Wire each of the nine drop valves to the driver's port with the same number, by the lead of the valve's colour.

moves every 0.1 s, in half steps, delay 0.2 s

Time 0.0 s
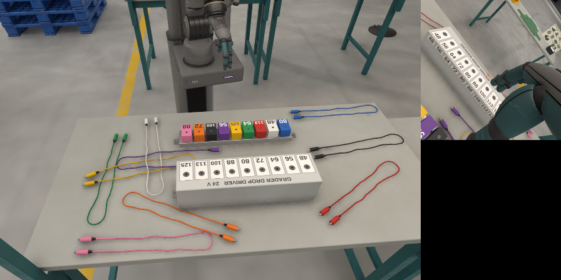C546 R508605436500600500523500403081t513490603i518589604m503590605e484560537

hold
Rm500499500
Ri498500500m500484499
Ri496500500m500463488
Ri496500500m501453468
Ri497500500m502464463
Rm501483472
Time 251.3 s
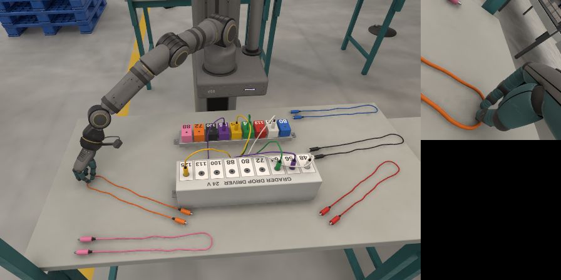C546 R397684384497600496441495419000t512532604i514547606m505537562e468609455

R471500602
R479502605t500499500
R489500605
R495500606t500498500
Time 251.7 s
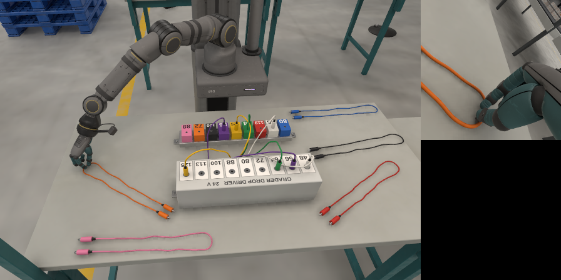C546 R390684401497600496441495420000t512533604i514547606m505537562e461599464

R499500606
R501500606
R503500606
R505500605t500498501e478464585
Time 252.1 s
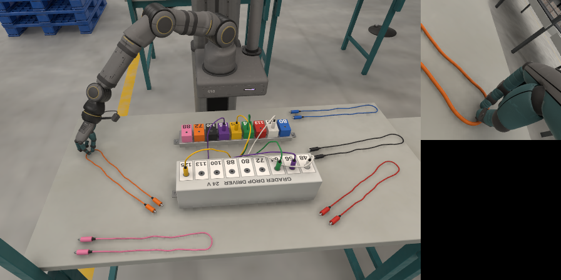C546 R389684417497600496441495420000t513532604i514547606m505537562e456590476

R507500605
R507500603t499498501
R507500599
R508500589
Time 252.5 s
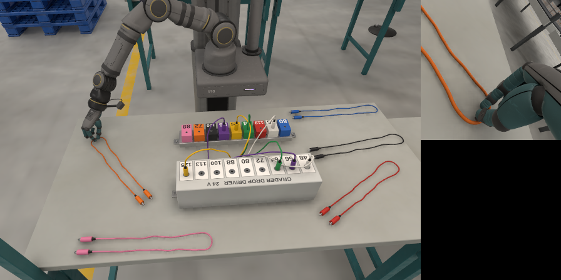C546 R390684434497600496441495420000t513532604i514547606m505537562e453585490

R507500573
R506496553t499496501i499502500
R502476526t499494501i499503500
R500452502t500495500i500502500
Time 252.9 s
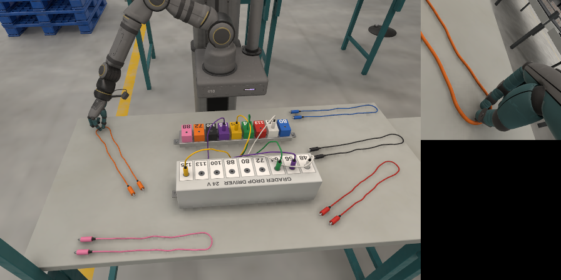C546 R391684445497600496441495419000t512532605i514547606m505537562e452583499

R499422488t500494499i499507499
R501408484t501493499i500509500
R501424488i499508500
hold
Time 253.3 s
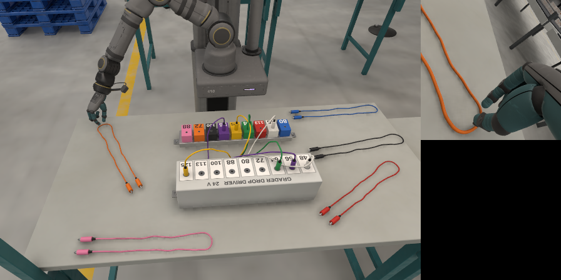C546 R391674446497600496441495419008t512524605i513553605m505537563e457576498

Rt500499500
Ri500501500
hold
hold
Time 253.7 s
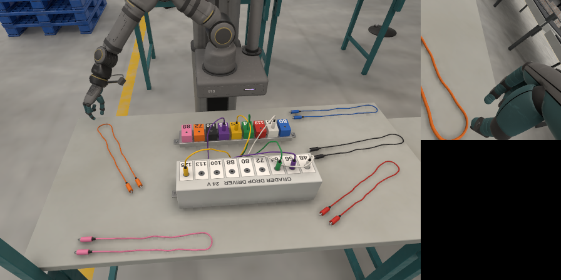C546 R391669446497600496441495420014t513521604i513557605m505537563e460573496

R507476490
R515456479498502498500
R535454452491506487500
R555470426482512477500
R571492405474516468500
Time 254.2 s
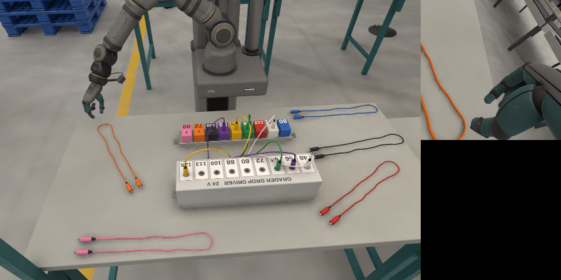C546 R393664443498600495440495420014t513521604i513558606m505537563e463570494

R578504393470518466500
R582512391468518466500
R582514391468520466500
R584516392466520466500e480522497
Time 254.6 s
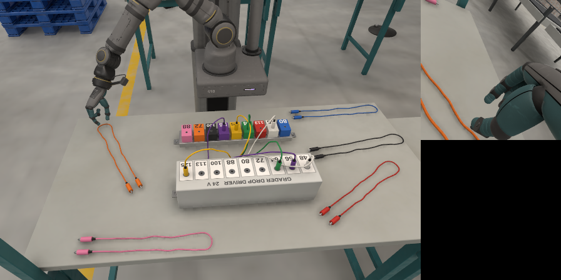C546 R403663430512598482434494425014t513521604i513558606m505537563e464570492

R584514392466520468500
R584514392464518467500
R584516394464518469500
R583524396464518469500
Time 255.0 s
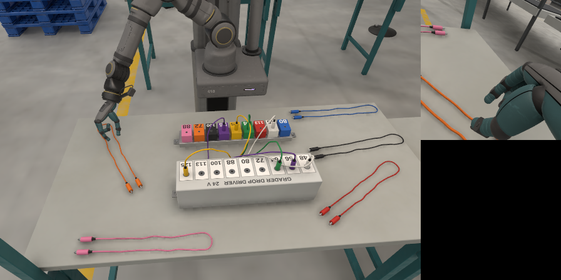C546 R418666410527588461424494435014t513521604i513558606m505537563e460574491

R577534401464520473500
R557548424471518480500
R533556452481514489500
R516544477
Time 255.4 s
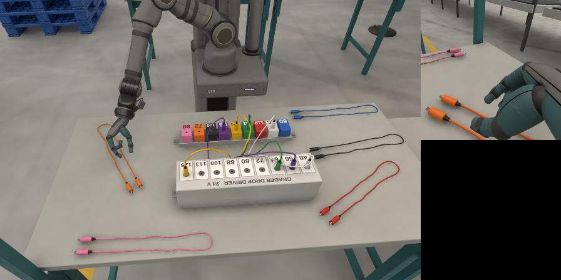C546 R430670394535574443418495443014t513521604i513558606m505537563e458580483

R507526490
hold
hold
hold
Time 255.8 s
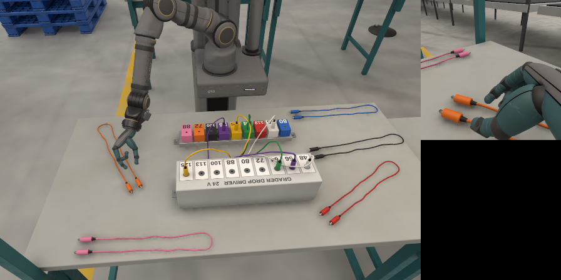C546 R432675391535571439416495446014t513521604i513558606m505537563e458584478

hold
R507508486498498498500t500501500i500498500
R516516471t501506499i501493499m500500499
R523524459t500502500i500497500m500499500
R527528456498498498500t500504499i500496499
R525534456t501509498i501491497m500500498e502536466
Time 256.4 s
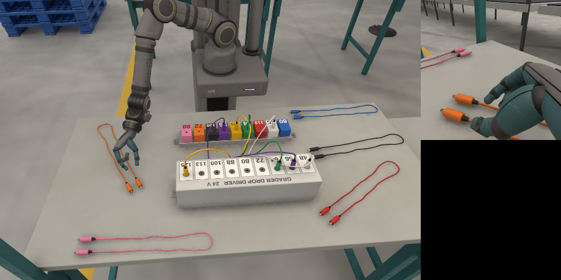C546 R433677389536570438416495446010t513523604i513554605m505537562e458586476

R525538460t500501500i500498500m500501500e500540468
R518536471t500505499i500495499m500500499
R511530483t499495502i499506502m500500501
R504520494t499496501
